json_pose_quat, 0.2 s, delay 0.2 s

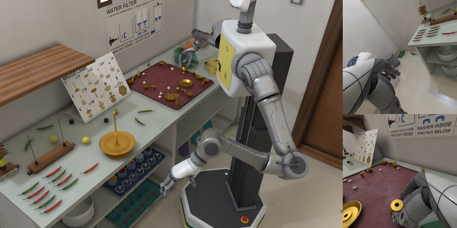R 149 -770 65, 20 61 -77, 95 -31 0, 13, tips 15 29 134, 17 70 136, 7 47 80, -11 44 71. L 421 499 225, 0 0 -100, -99 -17 0, 104, tips 9 10 133, 25 -112 135, 7 -113 135, -11 -113 131. Base. Camera 601 1301 1189, -14 -79 -60, -99 16 2
{"right": {"position": [0.149, -0.770, 0.065], "rotation": [0.201, -0.760, -0.552, -0.276], "gripper": 0.013, "thumb": [0.015, 0.029, 0.134], "index": [0.017, 0.070, 0.136], "middle": [0.007, 0.047, 0.080], "ring": [-0.011, 0.044, 0.071]}, "left": {"position": [0.421, 0.499, 0.225], "rotation": [0.001, -0.765, 0.644, 0.000], "gripper": 0.104, "thumb": [0.009, 0.010, 0.133], "index": [0.025, -0.112, 0.135], "middle": [0.007, -0.113, 0.135], "ring": [-0.011, -0.113, 0.131]}, "base": [0.000, 0.000, 0.000]}

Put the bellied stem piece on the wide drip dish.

{"right": {"gripper": 0.000, "thumb": [0.017, 0.054, 0.126], "index": [0.021, 0.044, 0.126], "middle": [0.007, 0.047, 0.077], "ring": [-0.011, 0.044, 0.068]}}
